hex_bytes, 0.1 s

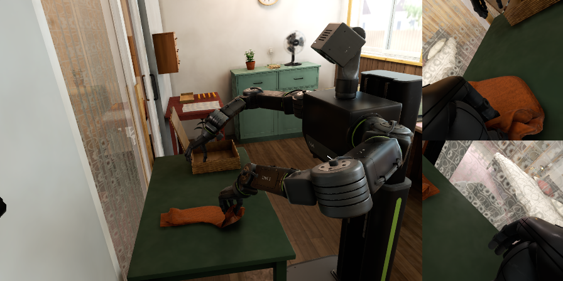R -110 532 1067, -8 100 -1, -98 -8 -16, 48, tips 13 9 105, 18 69 105, 4 70 105, -11 70 102, -23 72 92. L 17 578 767, -5 100 5, 76 7 -65, 0, tips 12 -24 103, 17 -37 104, 3 -36 104, -11 -39 102, -23 -40 92. Base. Camera 655, -4 38 92, 100 9 0

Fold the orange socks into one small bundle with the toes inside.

8008008008008008006628008008008008008008008008008008008008008008007E77CF7E17FE7FE7C9FFF800800800800800800800800800800800800800800800800800800
